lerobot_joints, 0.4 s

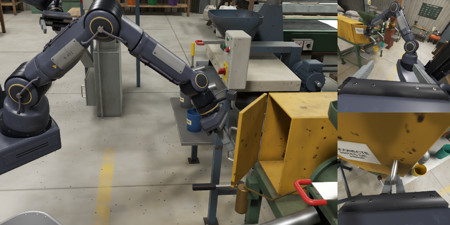R joints 55 34 6 79 122 -27 60, 401 -725 886, 19 -54 -82, -94 -34 0, 10. L joints 8 22 14 100 42 89 72, 356 45 1124, -43 -85 -31, -90 40 15, 110. Torso joints 493. Camera -458 -1179 1427, 70 58 -42, 64 -77 2
{"right_j1.pos": 55.4, "right_j2.pos": 33.5, "right_j3.pos": 6.5, "right_j4.pos": 79.1, "right_j5.pos": 121.8, "right_j6.pos": -27.4, "right_j7.pos": 60.0, "right_grip.pos": 9, "left_j1.pos": 7.7, "left_j2.pos": 22.0, "left_j3.pos": 13.6, "left_j4.pos": 99.6, "left_j5.pos": 42.0, "left_j6.pos": 88.9, "left_j7.pos": 71.5, "left_grip.pos": 100, "t1.pos": 492.7}

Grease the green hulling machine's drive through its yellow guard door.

{"right_j1.pos": 70.9, "right_j2.pos": 46.0, "right_j3.pos": 27.4, "right_j4.pos": 54.9, "right_j5.pos": 134.9, "right_j6.pos": -34.3, "right_j7.pos": 19.0, "right_grip.pos": 0, "left_j1.pos": 7.6, "left_j2.pos": 22.0, "left_j3.pos": 13.6, "left_j4.pos": 99.5, "left_j5.pos": 42.0, "left_j6.pos": 88.9, "left_j7.pos": 71.6, "left_grip.pos": 100, "t1.pos": 492.6}
